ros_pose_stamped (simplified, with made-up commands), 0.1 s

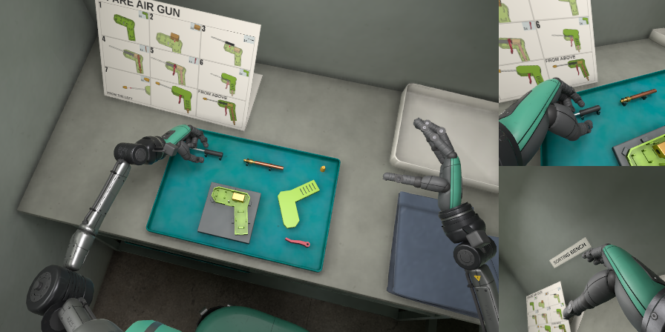R 558 -100 361, 26 96 -11, 90 -20 38, 96, tips 15 -12 123, 21 106 124, 4 106 125, -13 107 122, -28 104 102. L 540 346 61, 6 -57 -82, -100 -9 0, 17, tips 15 -24 124, 15 -69 125, 7 -44 74, -10 -40 66, -21 -39 60. Camera 159 75 1087, 35 12 -93, 33 -94 0
right_pose: {position: {x: 0.5579, y: -0.0997, z: 0.3605}, orientation: {x: -0.490, y: -0.560, z: -0.600, w: 0.293}}
right_gripper: {position: 0.0960}
right_thumb: {thumb_x: 0.0150, thumb_y: -0.0120, thumb_z: 0.1231}
right_index: {index_x: 0.0211, index_y: 0.1056, index_z: 0.1242}
right_middle: {middle_x: 0.0040, middle_y: 0.1063, middle_z: 0.1253}
right_ring: {ring_x: -0.0125, ring_y: 0.1067, ring_z: 0.1216}
right_little: {little_x: -0.0281, little_y: 0.1044, little_z: 0.1022}
left_pose: {position: {x: 0.5398, y: 0.3460, z: 0.0608}, orientation: {x: 0.705, y: -0.642, z: 0.224, w: 0.203}}
left_gripper: {position: 0.0169}
left_thumb: {thumb_x: 0.0151, thumb_y: -0.0243, thumb_z: 0.1241}
left_index: {index_x: 0.0149, index_y: -0.0690, index_z: 0.1251}
left_middle: {middle_x: 0.0065, middle_y: -0.0435, middle_z: 0.0742}
left_ring: {ring_x: -0.0095, ring_y: -0.0403, ring_z: 0.0665}
left_little: {little_x: -0.0215, little_y: -0.0392, little_z: 0.0599}

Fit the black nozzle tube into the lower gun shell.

right_pose: {position: {x: 0.5577, y: -0.0998, z: 0.3606}, orientation: {x: -0.490, y: -0.560, z: -0.600, w: 0.293}}
left_pose: {position: {x: 0.5415, y: 0.3476, z: 0.0594}, orientation: {x: 0.703, y: -0.644, z: 0.222, w: 0.203}}
left_gripper: {position: 0.0167}
left_thumb: {thumb_x: 0.0152, thumb_y: -0.0249, thumb_z: 0.1240}
left_index: {index_x: 0.0155, index_y: -0.0694, index_z: 0.1250}
left_middle: {middle_x: 0.0065, middle_y: -0.0435, middle_z: 0.0743}
left_ring: {ring_x: -0.0095, ring_y: -0.0403, ring_z: 0.0666}
left_little: {little_x: -0.0213, little_y: -0.0393, little_z: 0.0599}
